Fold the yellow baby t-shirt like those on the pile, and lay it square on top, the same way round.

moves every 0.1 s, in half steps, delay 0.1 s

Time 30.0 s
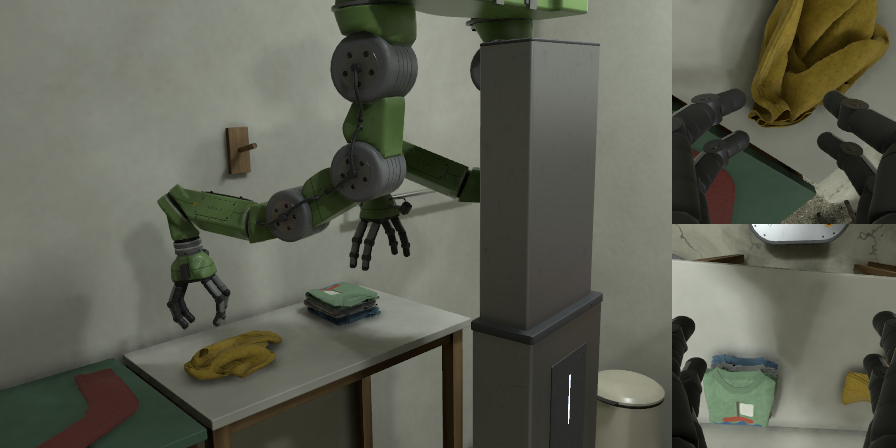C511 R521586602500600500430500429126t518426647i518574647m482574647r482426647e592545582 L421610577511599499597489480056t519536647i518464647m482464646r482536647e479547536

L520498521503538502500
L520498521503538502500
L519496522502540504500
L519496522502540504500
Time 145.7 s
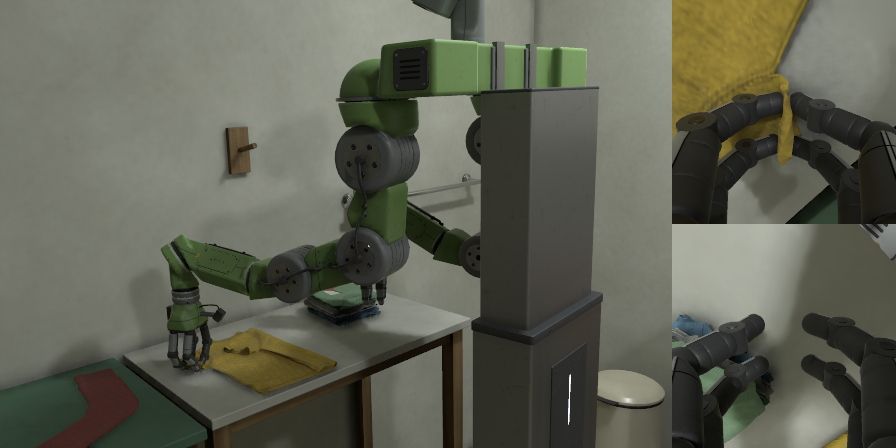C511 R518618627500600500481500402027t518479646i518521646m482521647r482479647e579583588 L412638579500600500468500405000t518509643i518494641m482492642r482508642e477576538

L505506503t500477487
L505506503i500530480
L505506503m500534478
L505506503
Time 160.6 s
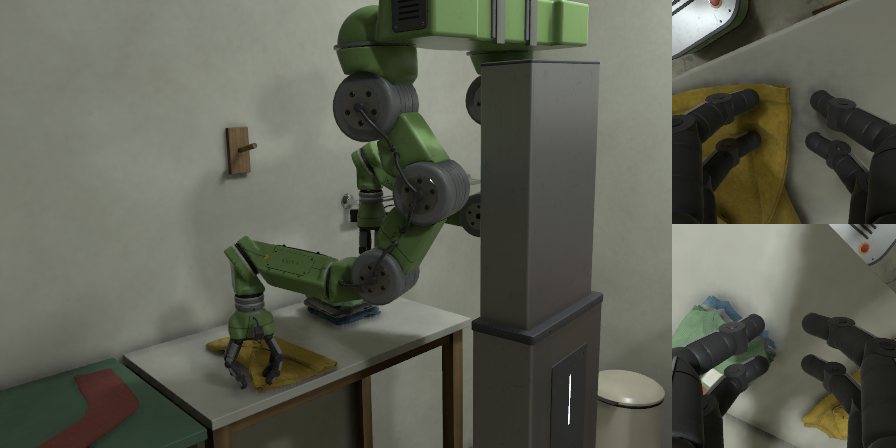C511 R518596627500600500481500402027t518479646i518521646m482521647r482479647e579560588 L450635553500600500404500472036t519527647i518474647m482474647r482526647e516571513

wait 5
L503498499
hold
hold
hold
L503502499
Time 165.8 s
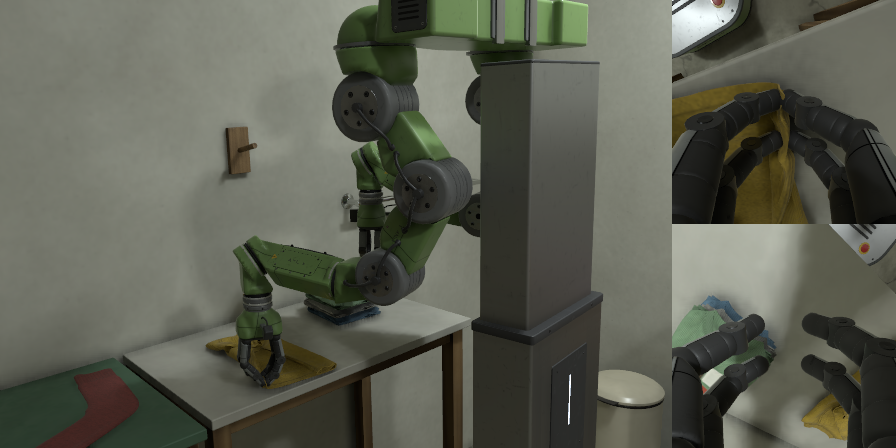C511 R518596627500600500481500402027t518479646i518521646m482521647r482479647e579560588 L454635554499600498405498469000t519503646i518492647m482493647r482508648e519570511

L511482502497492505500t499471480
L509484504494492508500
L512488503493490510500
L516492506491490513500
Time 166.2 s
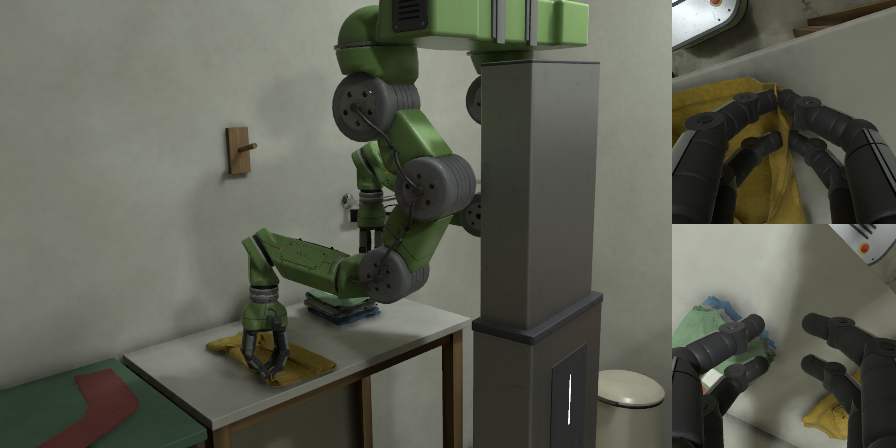C511 R518596627500600500481500402027t518479646i518521646m482521647r482479647e579560588 L456631554494600495407493463000t519502645i518491647m482493647r482508648e520569510

L517494507490488515500i500545465
L518496505490488515500
L517496507492488516500
L517494507492488516500
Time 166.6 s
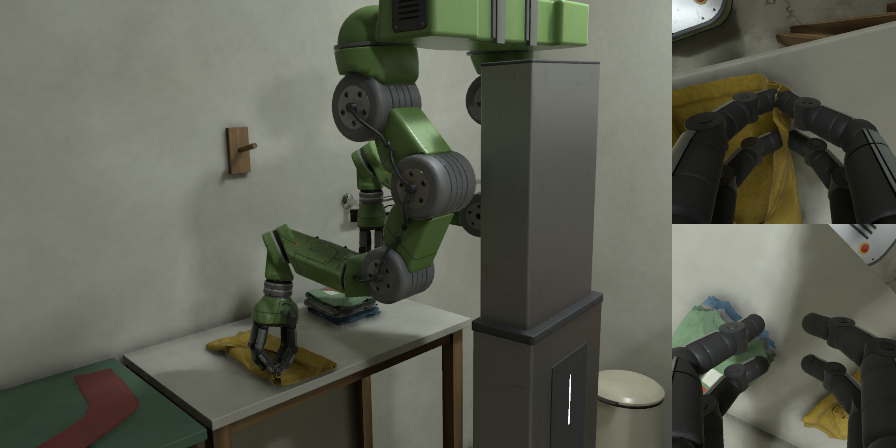C511 R518596627500600500481500402027t518479646i518521646m482521647r482479647e579560588 L459630555484598487412480456000t518501645i518491648m482493647r482508648e521569507

L517496507490490515500
L517502507489490517500
L516504508489492519500
L516508508488492521500
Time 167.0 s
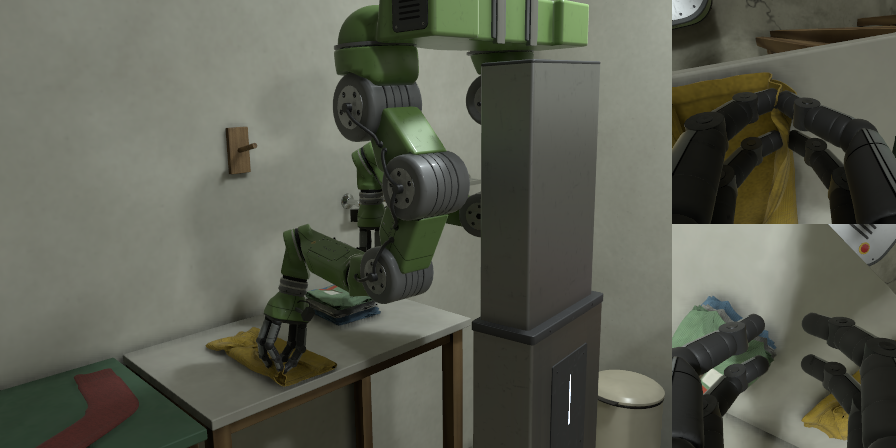C511 R518596627500600500481500402027t518479646i518521646m482521647r482479647e579560588 L462630557474594478420466451000t518501645i518490648m482493647r482509648e520568506

L516512508488492521500m500545465
L516512508487492523500
L516512508487494523500
L517512507486494522500
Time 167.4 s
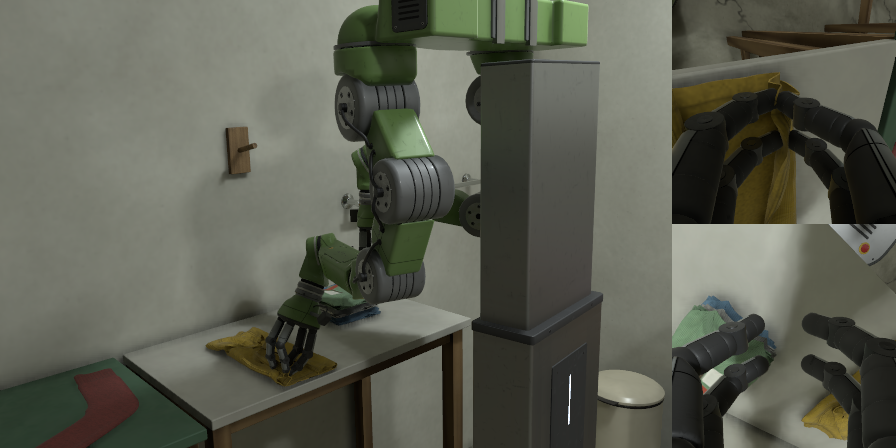C511 R518596627500600500481500402027t518479646i518521646m482521647r482479647e579560588 L465632558460586468429449451000t518501645i518491648m482493647r482509648e518569507

L516512506488494518500
L511510505490494515500
L508506503494496508500
Li500546464
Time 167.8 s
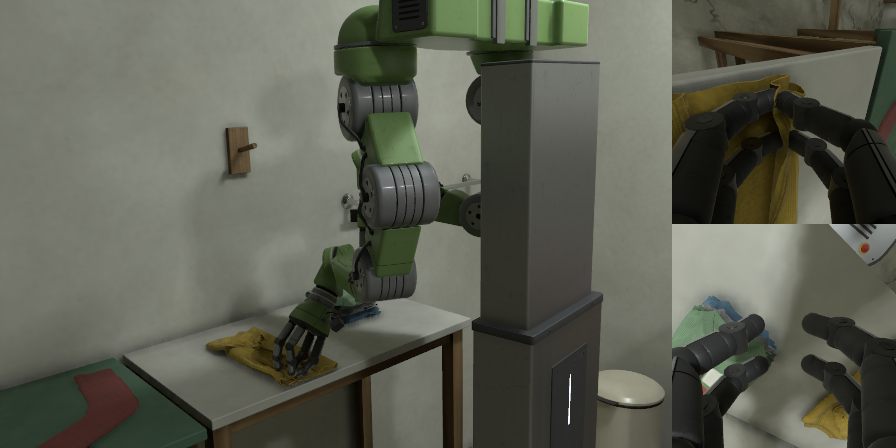C511 R518596627500600500481500402027t518479646i518521646m482521647r482479647e579560588 L467634560451577460439437453000t518501645i518490648m482493647r482509648e515570511

hold
hold
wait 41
L501498498499500502500
hold
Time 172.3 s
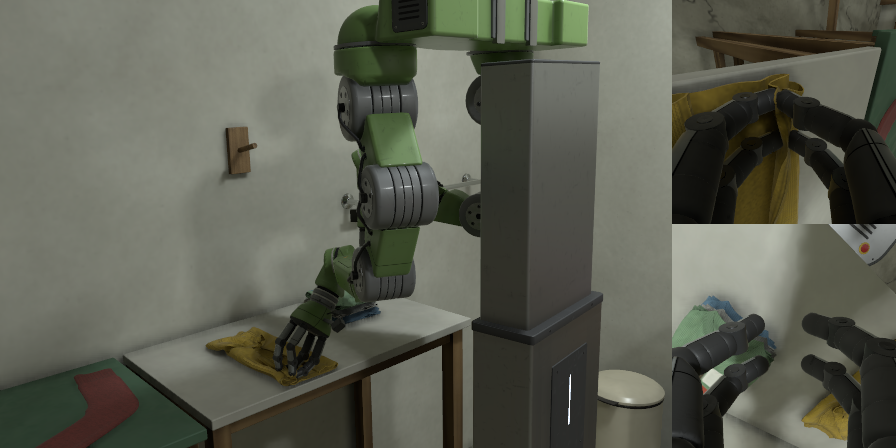C511 R518596627500600500481500402027t518479646i518521646m482521647r482479647e579560588 L467634560451577459439436453000t519501645i518491648m482493647r482509648e515570512

hold
hold
hold
hold
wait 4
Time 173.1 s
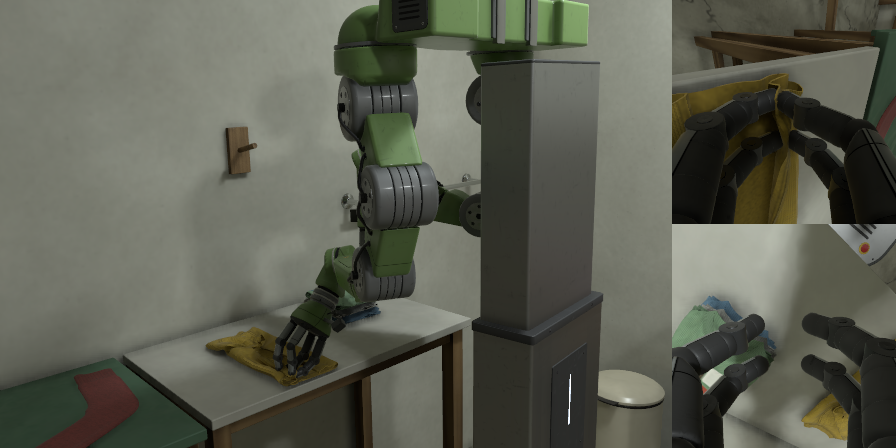C511 R518596627500600500481500402027t518479646i518521646m482521647r482479647e579560588 L467634560451577459439436453000t518501645i518491648m482493647r482509648e515570512

hold
hold
hold
hold
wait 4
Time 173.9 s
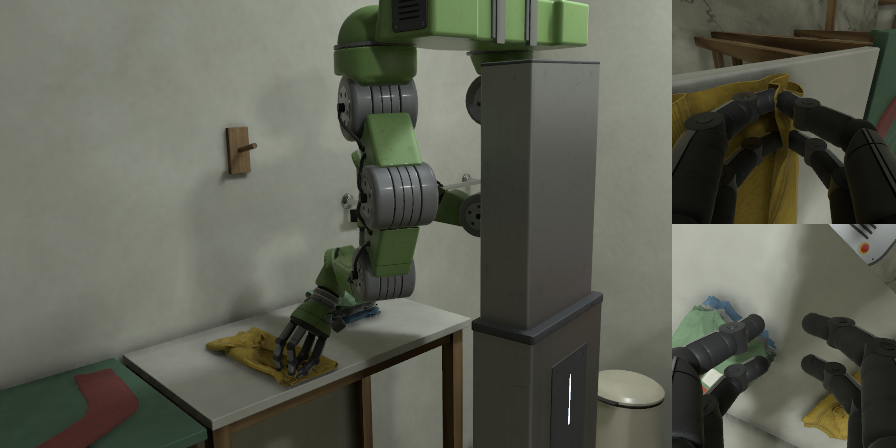C511 R518596627500600500481500402027t518479646i518521646m482521647r482479647e579560588 L467634560451577459439436453000t518501645i518491648m482493647r482509648e515570512

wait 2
L504498501501500503500
L508496503
L507496504499498504500
L507496504
L508494506499500504500
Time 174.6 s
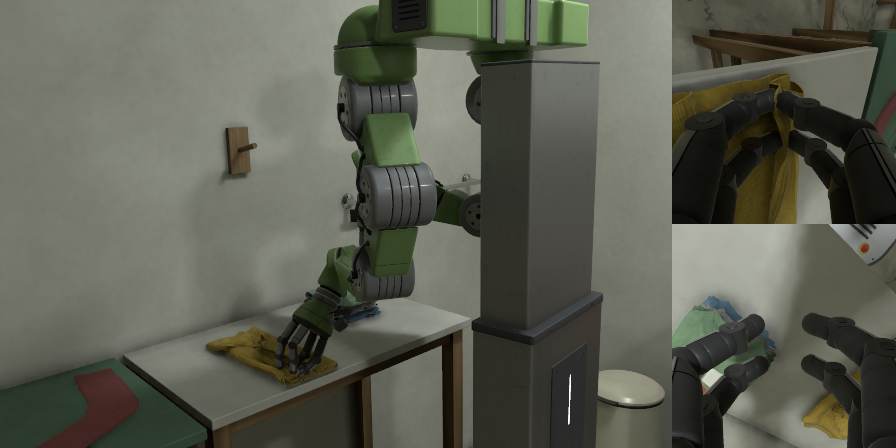C511 R518596627500600500481500402027t518479646i518521646m482521647r482479647e579560588 L468633560449576459441435453000t518501645i518491648m482493647r482509648e515570512

L509496504499500504500t501473481i500545466m500544466r500452463
L506496502t501482488i500534477m500534477r500463475
L503498499t500502498i500511493m500509493r500489492
L501496498t500517502i500492499m500490499r500509498
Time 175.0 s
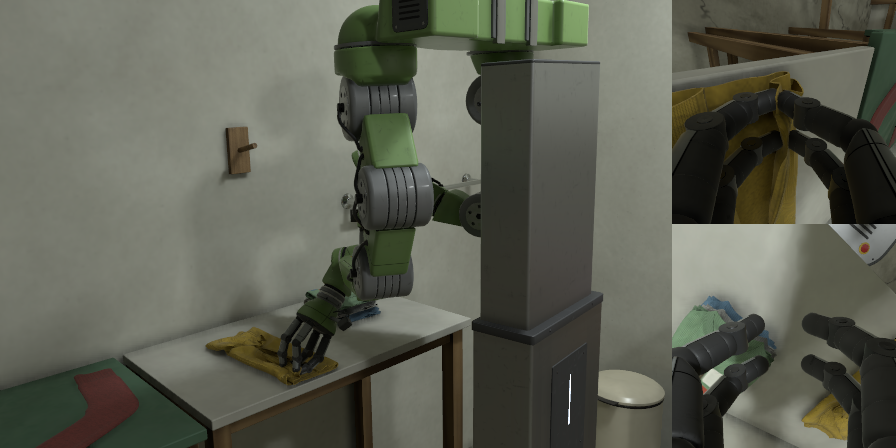C511 R518596627500600500481500402027t518479646i518521646m482521647r482479647e579560588 L470633561448574458442433453000t518501645i518491648m482493647r482509649e515570513

L503496499t500519502i500488499m500486499r500512498
L503494499t500517502i500486500m500485501r500514500
Lt500506500i500492500m500492501r500508500
L502496501t501500500i500498500m500498500r500502500
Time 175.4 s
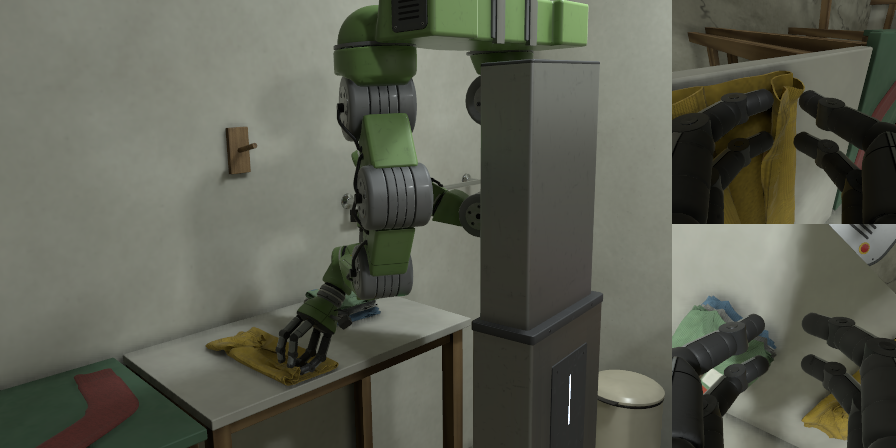C511 R518596627500600500481500402027t518479646i518521646m482521647r482479647e579560588 L470632561448574458442433453022t518520647i518482646m482482646r482518646e515570513

L503494502t500499500i500499500m500499500r500501500
L507484507504500493500r500500501
L512476511509500487500
L514472512512500486500
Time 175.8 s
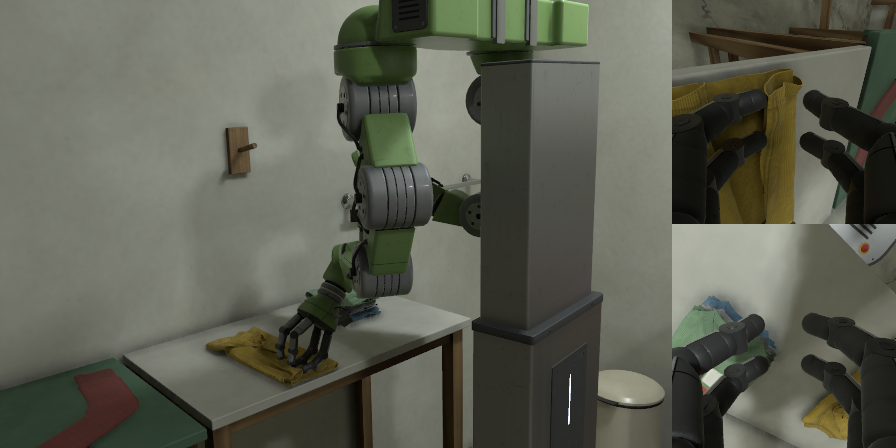C511 R518596627500600500481500402027t518479646i518521646m482521647r482479647e579560588 L471630562449576459441435452026t518521647i518479646m482479646r482521646e515569513

L514472514512500486500
L514472514512500486500
L513474513512500486500m500501500
L509482508
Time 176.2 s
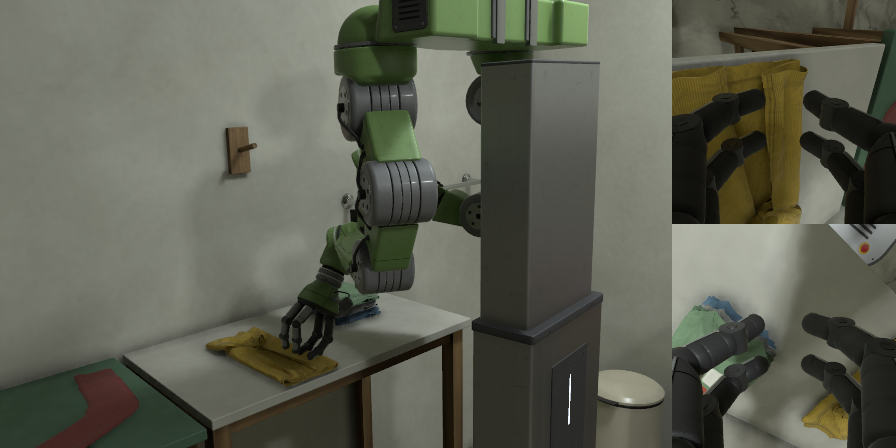C511 R518596627500600500481500402027t518479646i518521646m482521647r482479647e579560588 L474625566457584466435446447027t518521647i518478646m482478646r482521647e515567512

L502492504502498497500r500500499
hold
L501500498500500500500
L501500498t500503500i500497500m500497500r500503500
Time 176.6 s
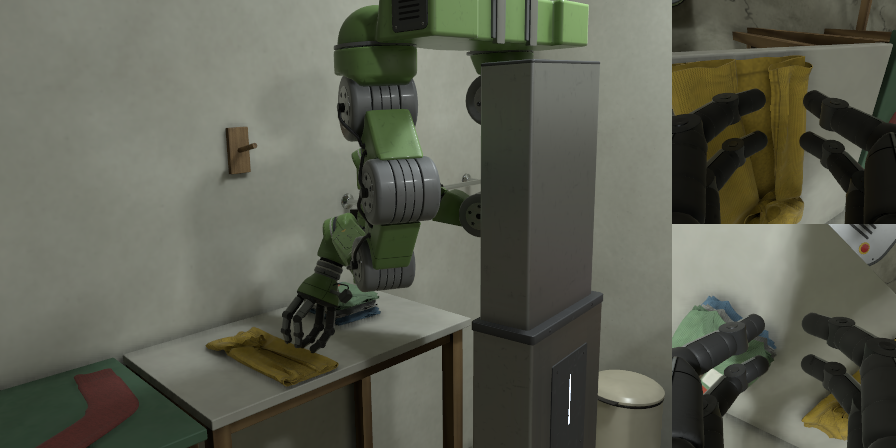C511 R518596627500600500481500402027t518479646i518521646m482521647r482479647e579560588 L475623567461587468433450445027t518521647i518478646m482479646r482521646e515566512

L496502502504500493500t500508500i500492500m500491500r500509500
L491506506511500488500t500509500i500491500m500490500r500509500
L485510512517500482500r500507500
L480512516521500476500
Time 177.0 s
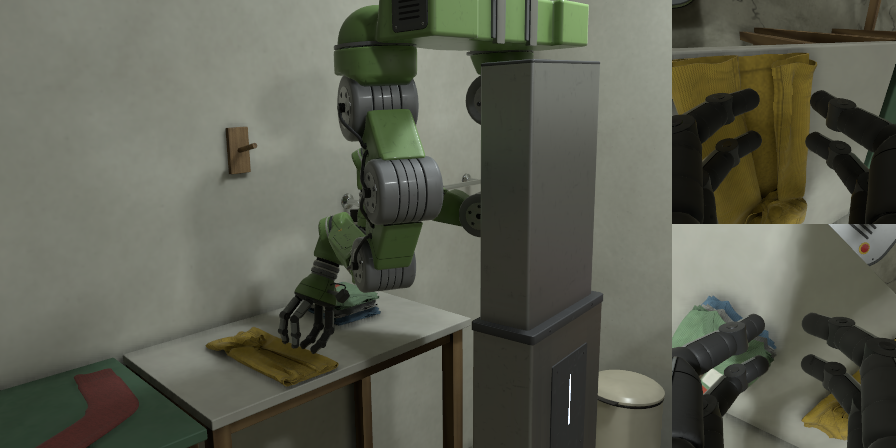C511 R518596627500600500481500402027t518479646i518521646m482521647r482479647e579560588 L474623568464588470431453444036t518527647i518474646m482474646r482526646e515566511

L478512519523500472500
L476512518522500474500
L476514518522500474500
L478514519522500474500
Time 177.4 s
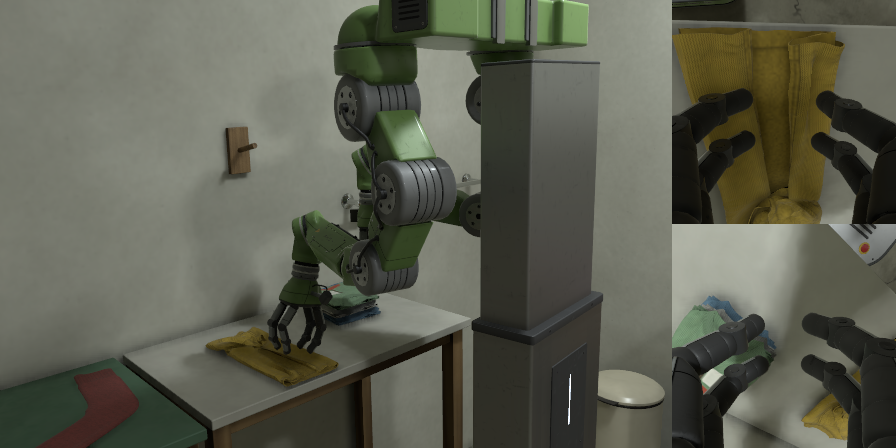C511 R518596627500600500481500402027t518479646i518521646m482521647r482479647e579560588 L469627572483597486425478438046t518531647i518469646m482469646r482531646e515567513

L483516515519500479500
L488516511514500486500
L492520504507500493500
L496520502
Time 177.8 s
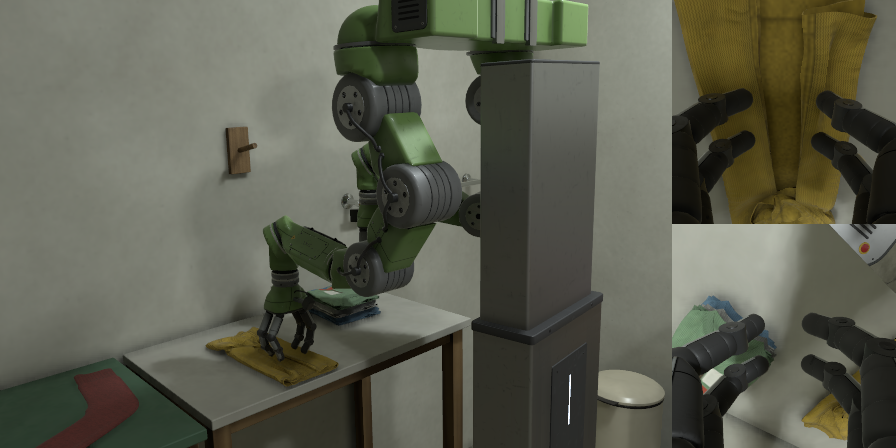C511 R518596627500600500481500402027t518479646i518521646m482521647r482479647e579560588 L466630576499600499423498437046t518531647i518469646m482469646r482531646e514568515

L501518498
L503512499
hold
hold
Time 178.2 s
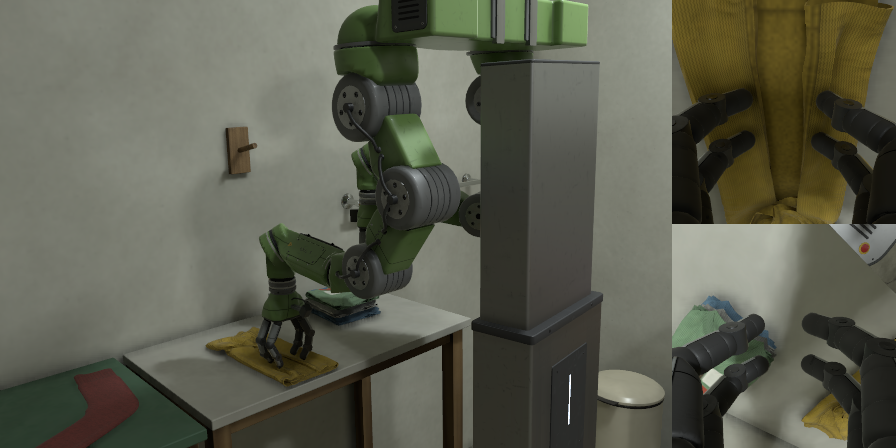C511 R518596627500600500481500402027t518479646i518521646m482521647r482479647e579560588 L465634576500600500423500437046t518531647i518469646m482469646r482531646e513569516

hold
L501500498
L501504498
L501508498
L501508498
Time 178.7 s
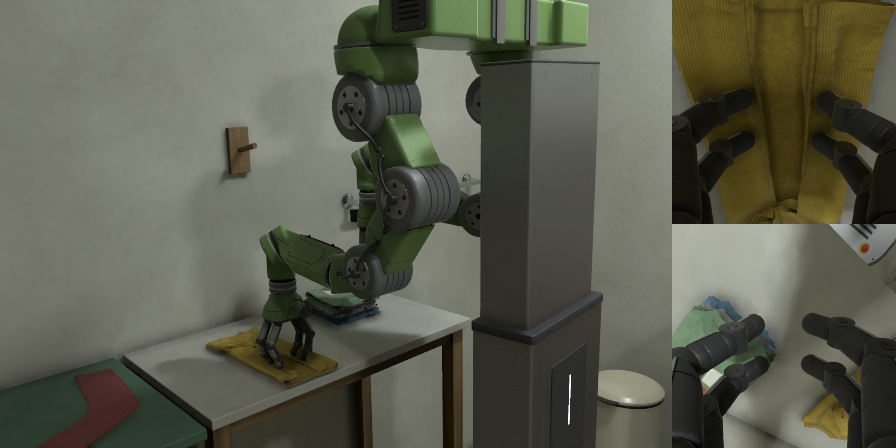C511 R518596627500600500481500402027t518479646i518521646m482521647r482479647e579560588 L465635576500600500423500437046t518531647i518469646m482469646r482531646e513569516

L501508498
L503508499
hold
L501502498
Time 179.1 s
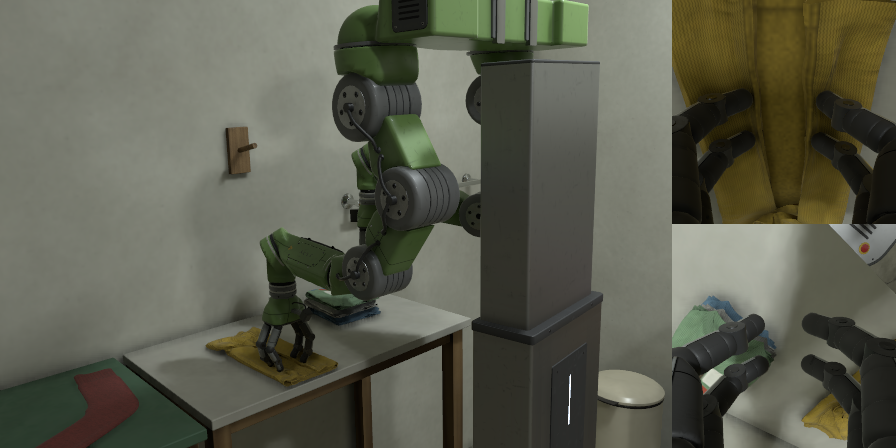C511 R518596627500600500481500402027t518479646i518521646m482521647r482479647e579560588 L465636576500600500423500437046t518531647i518469646m482469646r482531646e513570516

hold
L501502498i500500501m500499501
L504500498
L506502494
L509502489
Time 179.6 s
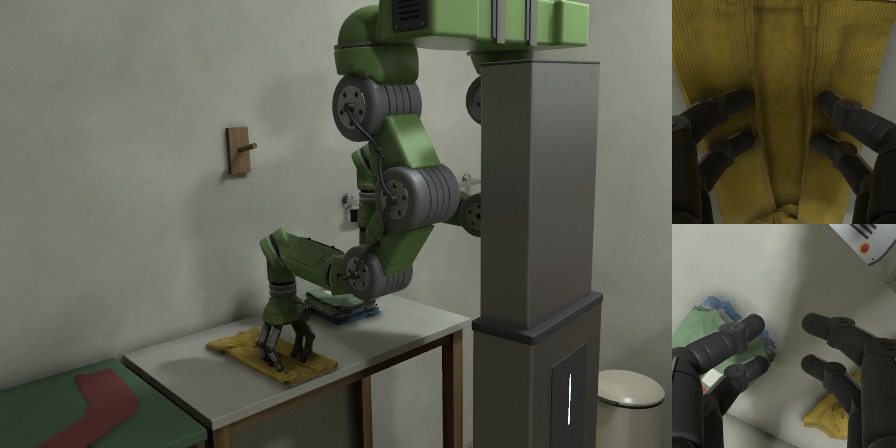C511 R518596627500600500481500402027t518479646i518521646m482521647r482479647e579560588 L465636576500600500423500437046t518531647i518469647m482469647r482531646e513570516

L513502484r500500501
L517502482i500499500
L518502481t501500500
L518504481
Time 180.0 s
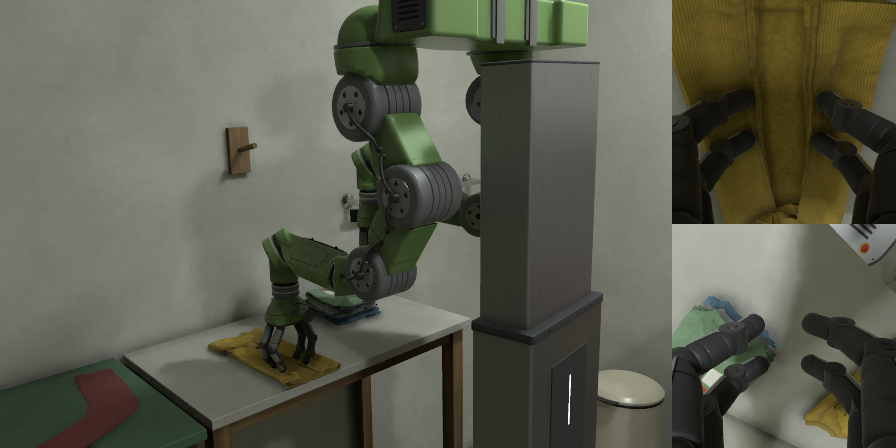C511 R518596627500600500481500402027t518479646i518521646m482521647r482479647e579560588 L467636574500600500423500437045t518531647i518469647m482469647r482531647e515570514

L519504479r500501500
L518504481
L518504481
L513504484
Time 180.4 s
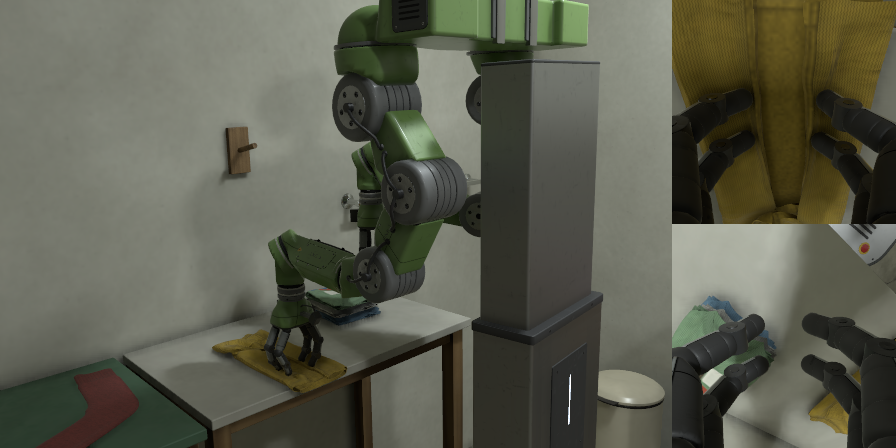C511 R518596627500600500481500402027t518479646i518521646m482521647r482479647e579560588 L470636571499600500423500437046t519531647i518469647m482469647r482531647e518569510

Lt499501500
hold
hold
L502502497
hold
Lm500500499
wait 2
Lt501500500r500500499
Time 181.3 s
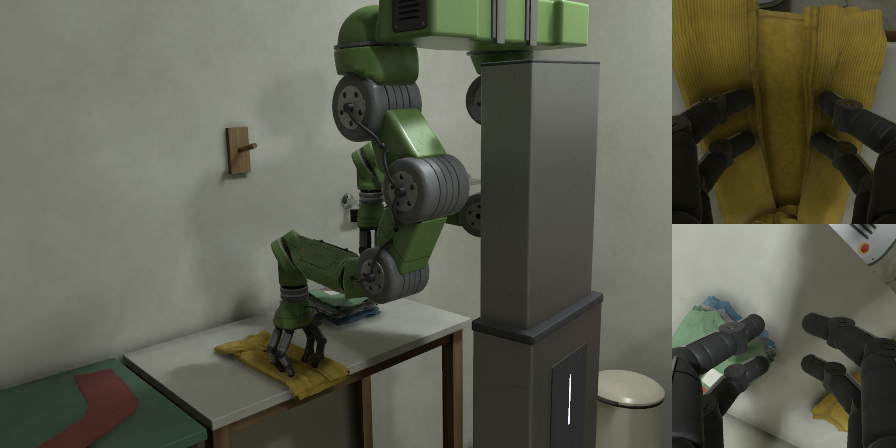C511 R518596627500600500481500402027t518479646i518521646m482521647r482479647e579560588 L472636569500600500423500437046t519531647i518469647m482469646r482531646e519569508

Lm500500501
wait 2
Lt500499500
Lt499499500
Rt500498500i500502500m500502500r500497500 Lr500500501
R496500499500496500500t500492500i500508500m500508500r500492500 L501494498
R488500497500492500500t500491500i500510500m500509500r500490500 L501484498
R479500496499486502500t500493500e488494507 L500470500e500498500
R472500496499480502500i500504500 L498458503e498490503
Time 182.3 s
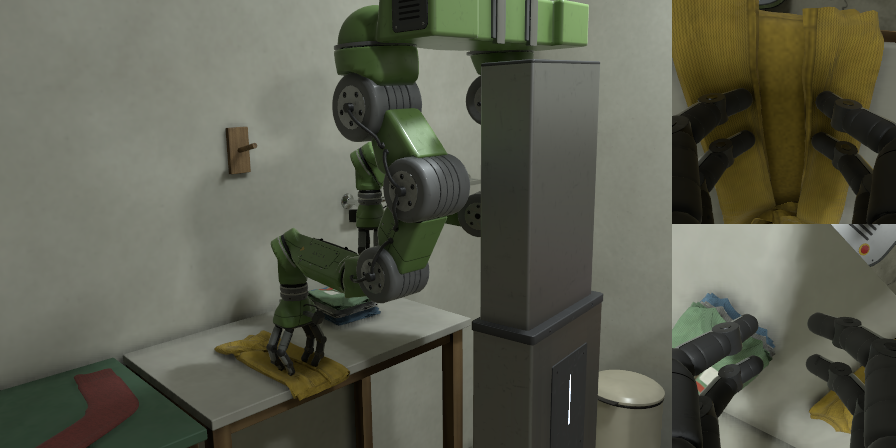C511 R517596627500600500484500401039t518472647i518527647m482527647r482473647e578560588 L472635569500600500423500437046t518531647i518469647m482469647r482531647e519569508

R467502495501478503500 L493456507500506500500
R467502495501480503500 L489464512501514498500
R467502495499480502500 L482472519501524498500
R469502496499480502500 L476474525502532501500
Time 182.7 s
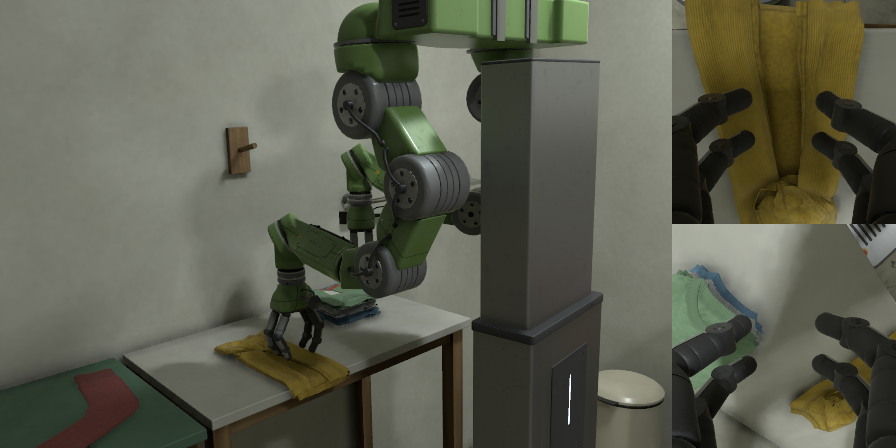C511 R510597626499600500499500400046t518469647i518531647m482531647r482469647e574559590 L470627571500600500420500440046t518531647i518469647m482469647r482531647e518567510

R467502495501478503500 L475476527502536501500
R467500495501478503500 L475478527502536501500
R468500493501478503500 L477478528503534499500
R470502494498480503500 L478480526501534498500
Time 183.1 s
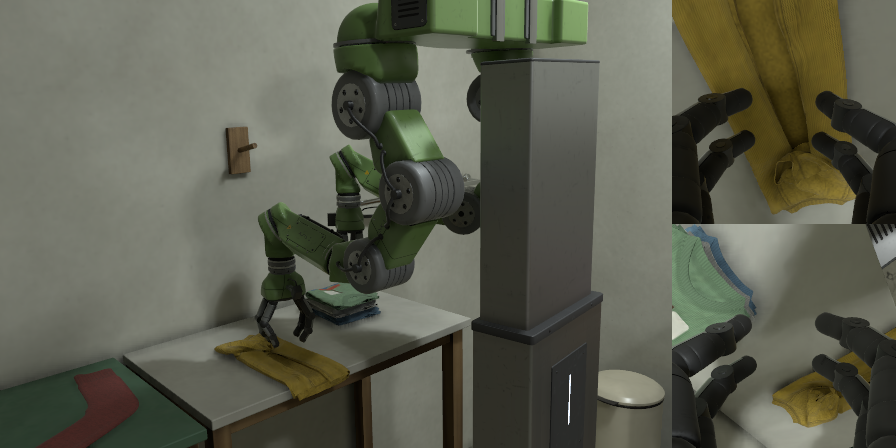C511 R503597625499600499514500401046t518469647i518531647m482531647r482469647e568559592 L465622577500600502407501462046t518531647i518469647m482469647r482531647e513567516

R470502494499480502500 L475478527502534501500
R467500495501480503500 L475478527502536501500
R467500495501478503500 L477478528503536499500
R469500496498478503500 L477478528503534499500
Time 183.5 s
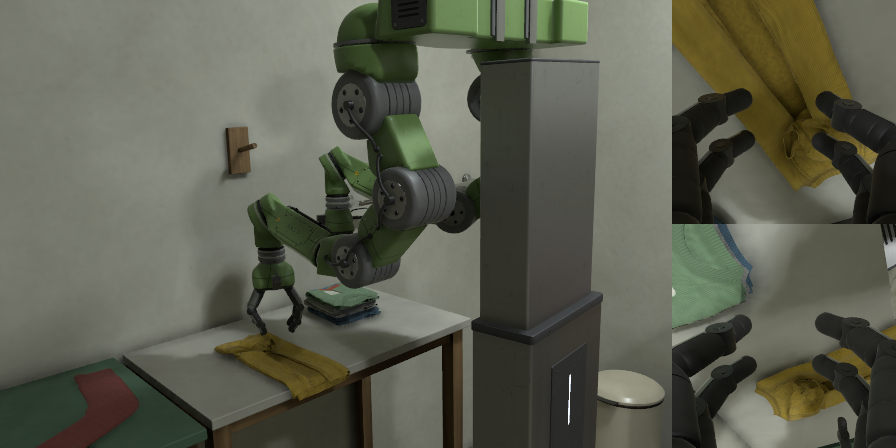C511 R496598624498600498529499404046t518469647i518531647m482531647r482469647e563559594 L460617582501600502401501487046t518531647i518469647m482469647r482531647e508566522

R470502494499480502500 L476478525502534501500
R470502494501480503500 L476478525502534501500
R468500493501478503500 L477478528502536501500
R469500496499480502500 L477478528502536501500
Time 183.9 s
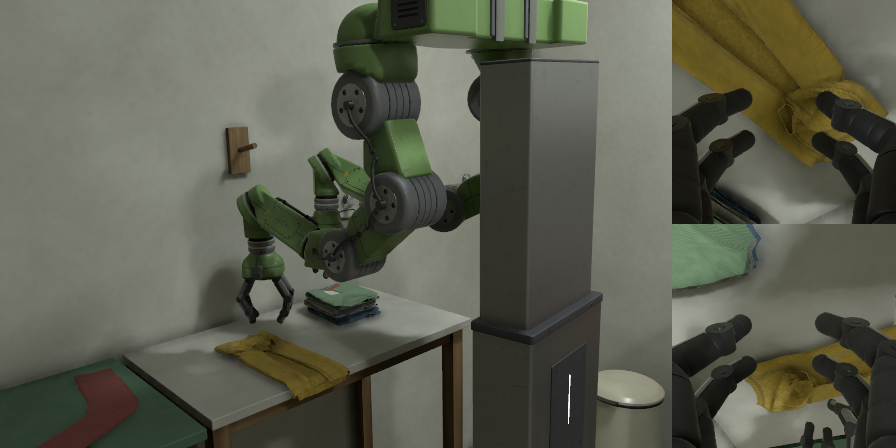C511 R488598623497600497544499410046t518469647i518531647m482531647r482469647e558558595 L454613588502600503401501513046t518531647i518469647m482469647r482531647e502564528

R467500495498480503500 L477478528503536499500
R469502496499478504500 L477478528503534499500
R470502494501478503500 L475478527502534501500t500501500
R470500494501480503500 L475476527502534501500
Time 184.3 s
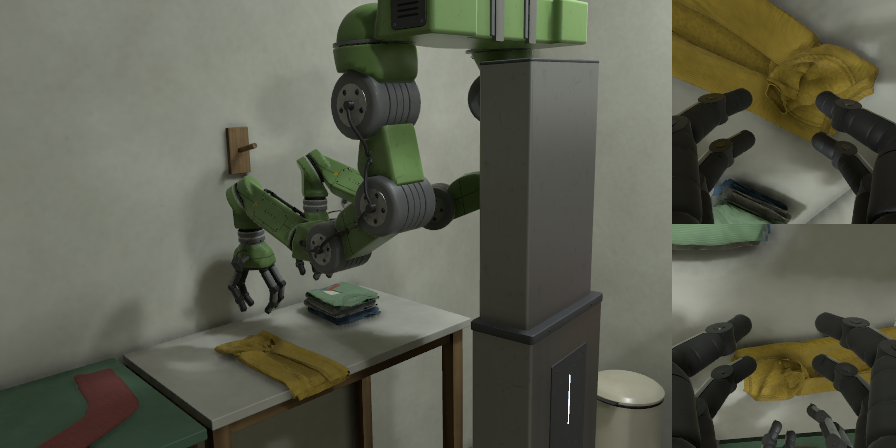C511 R481599622496600496557499418046t518469647i518531647m482531647r482469647e553557597 L449609595503600504408501538046t518531647i518469647m482469647r482531647e497562535

R468500493499480502500 L476478525502534501500
R469500496499480502500 L478478526503534499500
R473500497501482503500 L482482524503528499500
R482500498501488503500 L487486516502522501500
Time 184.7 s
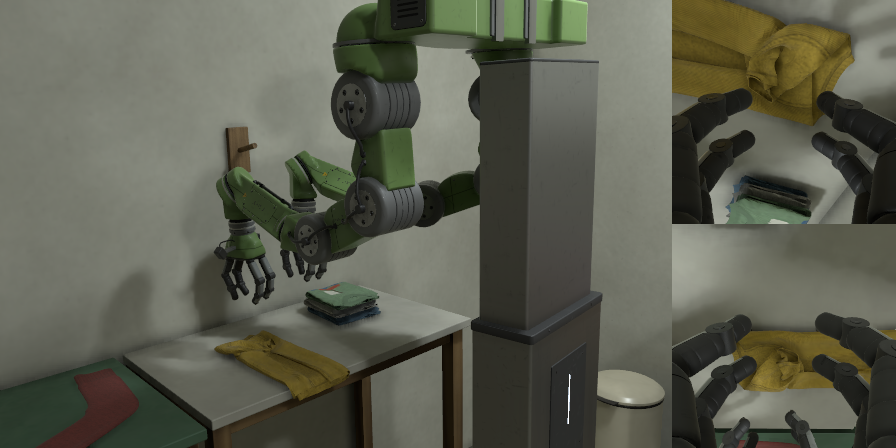C511 R475599622496600495568499427046t518469647i518531647m482531647r482469647e547555598 L444605600504600504418501558047t518531647i518469647m482469647r482531647e491559541

R492500497 L496490507
R499498497499498502500 L501494503
R504498498 L503498499500500500500
hold
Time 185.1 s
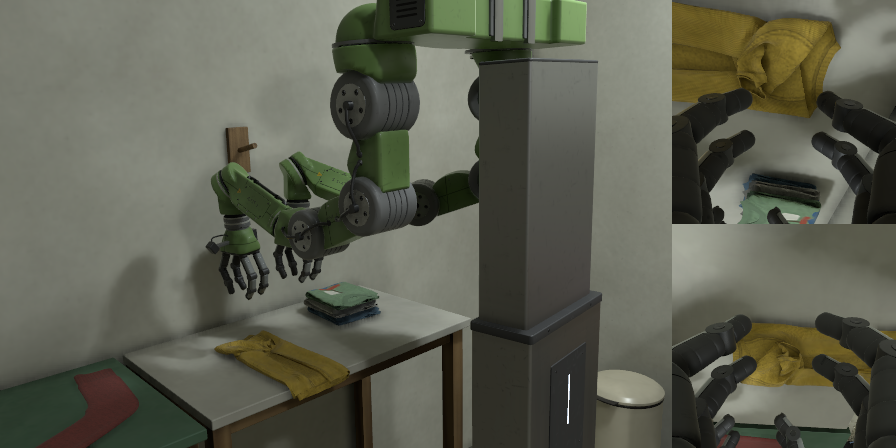C511 R471600621495600495573500432046t518469647i518531647m482531647r482469647e545555598 L441602603505600505427500568047t518531647i518469647m482469647r482531647e488558544

hold
B497507496
B491520489
B484535481
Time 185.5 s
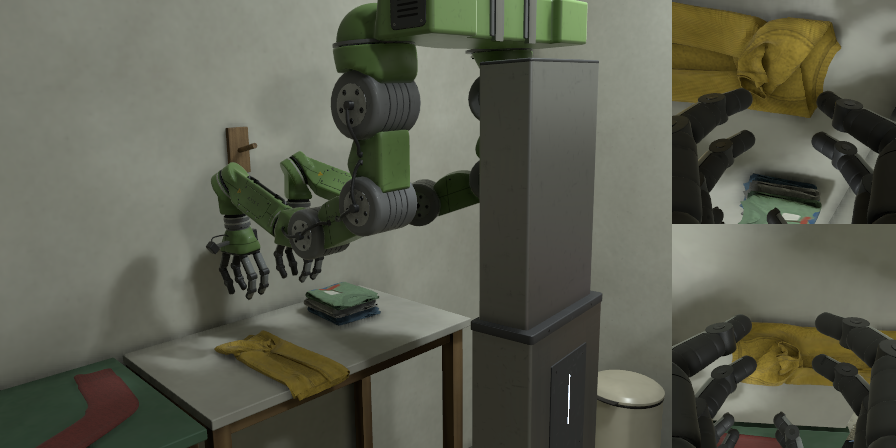C511 R471600621495600494573500432046t518469647i518531647m482531647r482469647e545555598 L441603603505600504427501568047t518531647i518469647m482469647r482531647e488558543

R497496486503500499500 B479545476
B478549475
B479545477
B484536481
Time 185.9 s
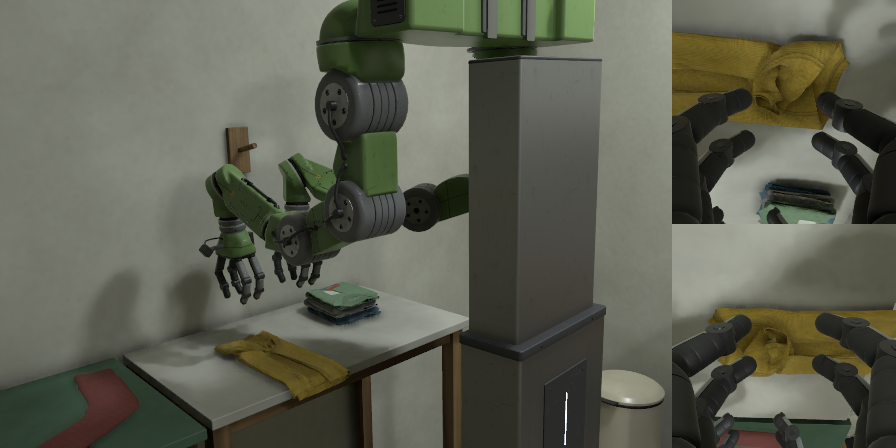C511 R470599608495600495569500427046t518469647i518531647m482531647r482469647e542555581 L439602592505600504431500573047t518531647i518469647m482469647r482531647e482558530

B491521488
hold
hold
hold
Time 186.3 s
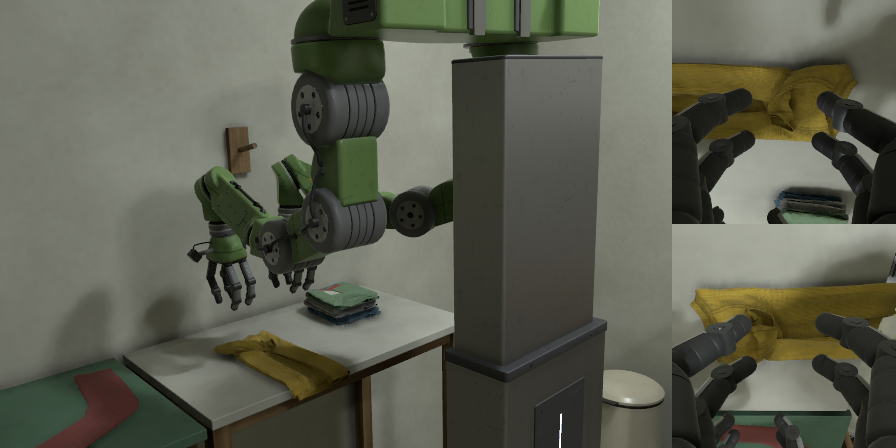C511 R468599601495600496566500425046t518469647i518531647m482531647r482469647e540555571 L437602585506600504434500575047t518531647i518469647m482469647r482531647e478558523

hold
hold
hold
hold
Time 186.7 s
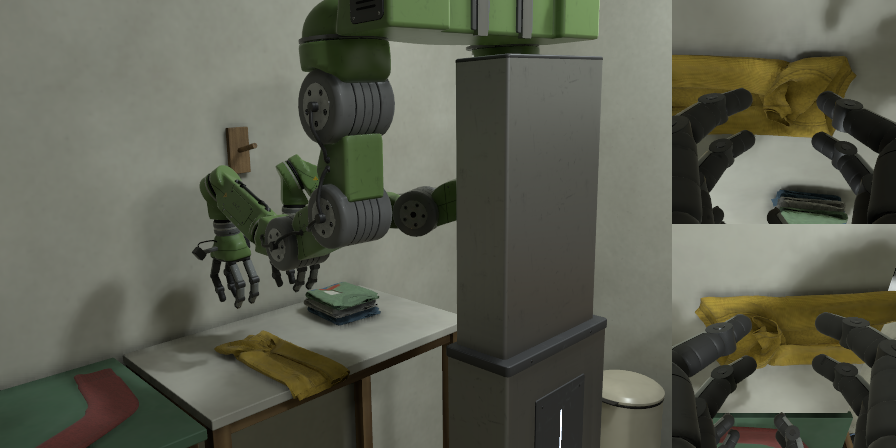C511 R470600603494600495566500425046t518469647i518531647m482531647r482469647e540555572 L438602588505600504434500575047t518531647i518469647m482469647r482531647e478558523

R502500501
hold
hold
hold
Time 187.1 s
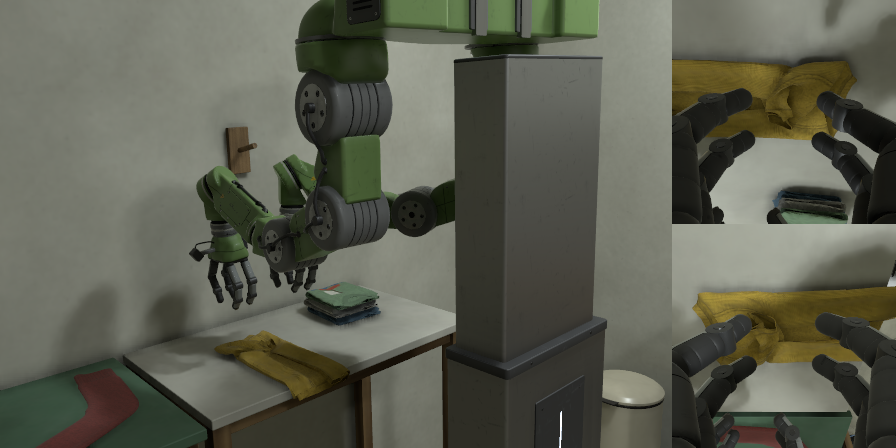C511 R469600602495600495566500425046t518469647i518531647m482531647r482469647e540555572 L437603587505600504434501575047t518531647i518469647m482469647r482531647e478558523

R502506497e499508502 L502506497e499508502
R501520496e497520501 L501520496e499522502
R502536497e497536501 L502536497e499536502
R501546498e499546502 L500546500e499544502
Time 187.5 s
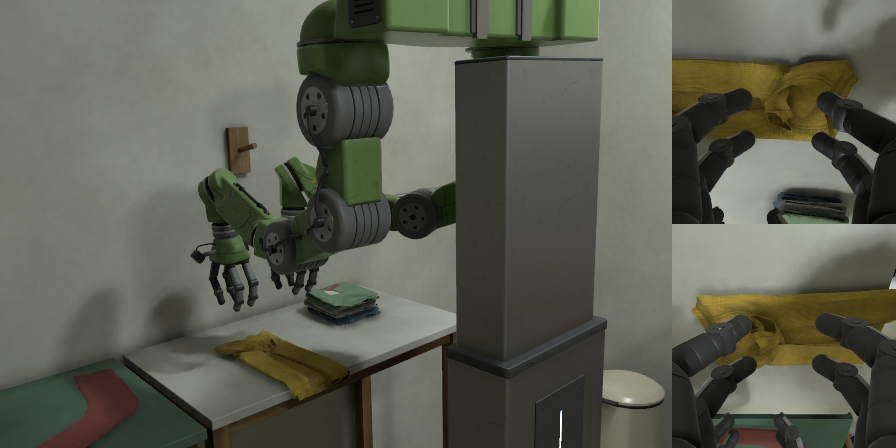C511 R469602602495600495566500425046t518469647i518531647m482531647r482469647e540557572 L437605587505600504434500575047t518531647i518469647m482469647r482531647e478560523

R502554501e499550502 L502554501e499550502
R502552501e499548502 L503552499e499550502
R503548499e499548502 L503546499e499548502
R502544497e499546502 L501544498e499546502
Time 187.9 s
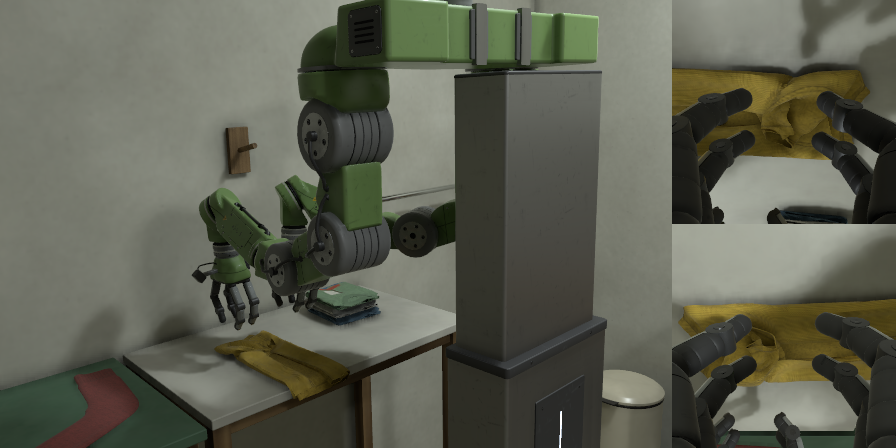C511 R469613602495600495566500425046t518469647i518531647m482531647r482469647e540567572 L437616587505600504434501575047t518531647i518469647m482469647r482531647e478570523

R502540497e499544502 L501540498e499544502
R503540499e499542502 L501538498e499542502
R503532499e496538502 L503532499e498538503
R503518499e496526502 L503518499e498524503
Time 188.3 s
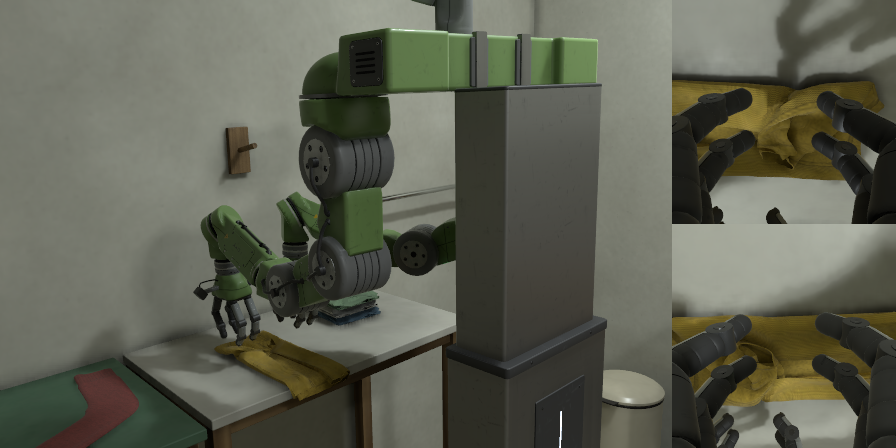C511 R469622602495600496566500425046t518469647i518531647m482531647r482469647e540577571 L437625587505600504434500575047t518531647i518469647m482469647r482531647e478580523

hold
hold
hold
R501500498 L501500498
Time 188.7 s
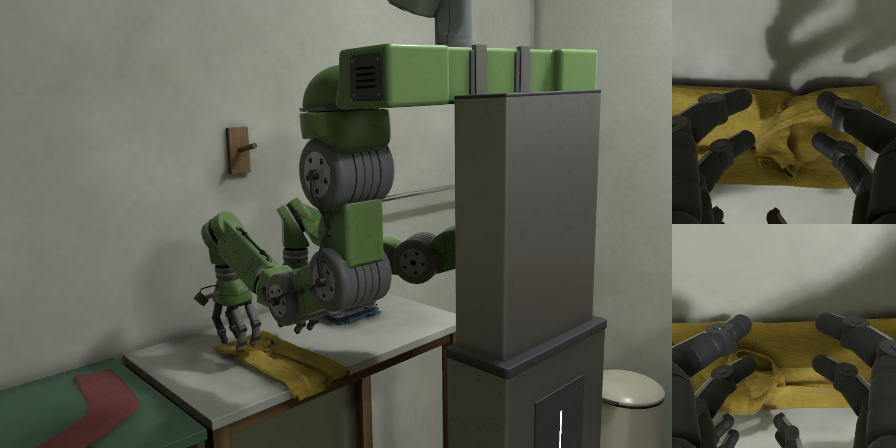C511 R469624602495600495566500425046t518469647i518531647m482531647r482469647e540580572 L437627587505600504434500575047t518531647i518469647m482469647r482531647e478583523

hold
R494500506 L497500505
R481502514 L493500514
R462506528498500499500 L483500525499500497500
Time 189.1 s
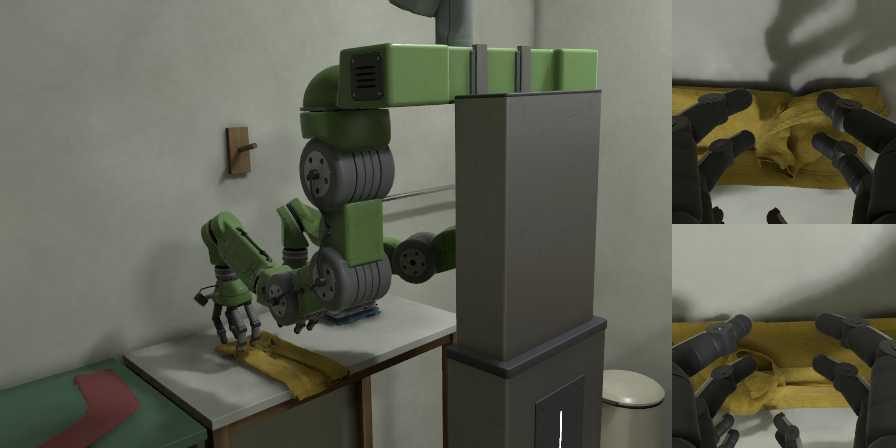C511 R469625602495600495566500425046t518469647i518531647m482531647r482469647e540580572 L437628587505600504434500575047t518531647i518469647m482469647r482531647e478582524

R447508537497500498500 L476502537
R437508544496500499500 L471502543499498497500
R436508546497500501500 L470502545499498497500
R438508546497500501500 L471502543499500497500
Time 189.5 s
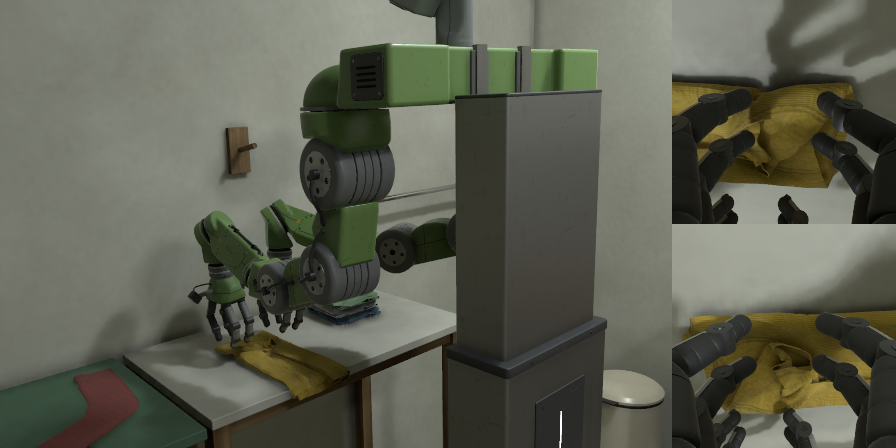C511 R458626610496600493566497425046t518469647i518531647m482531647r482469647e528574579 L432628595507600503434503575047t518531647i518469647m482469647r482531647e472579531

R438508543 L473500544499500497500
R446508538499498502500 L476502537
R457512532 L481506528
R475516519499500502500 L489514517500500500500
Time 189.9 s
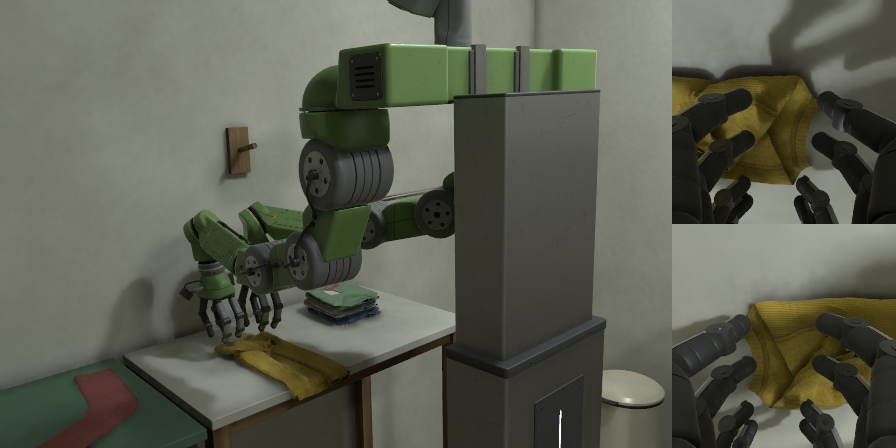C511 R445629619498600491567495426046t518469647i518531647m482531647r482469647e515562587 L426629604510599502434505575047t518531647i518469647m482469647r482531647e465572540

R492518509 L497518508
R501518503 L501518503
R503514499 L503514499
R504506498 L503508499
